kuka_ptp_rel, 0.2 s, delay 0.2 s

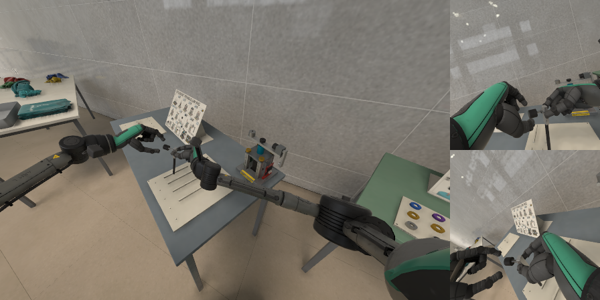R joints 48 24 -65 97 -13 -44 150, 595 71 1010, 49 84 -25, 85 -52 -7, 2, tips 16 34 124, 16 56 126, 7 45 62, -10 43 56, -22 42 51. L joints 59 51 -58 83 -45 33 132, 606 127 1044, 19 -67 -72, -65 46 -60, 19, tips 15 -23 124, 15 -69 125, 6 -43 75, -10 -40 66, -21 -39 60. Torso joints 305. Base. Head -12 34. Camera 116 -18 1373, 77 -17 -62, -20 -98 1

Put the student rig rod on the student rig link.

R: GRIP(0.0)
L: PTP_REL {A1 -0.29, A2 -1.18, A3 -0.19, A4 -0.87, A5 -0.15, A6 -0.40, A7 -0.65}
L: GRIP(17.8)
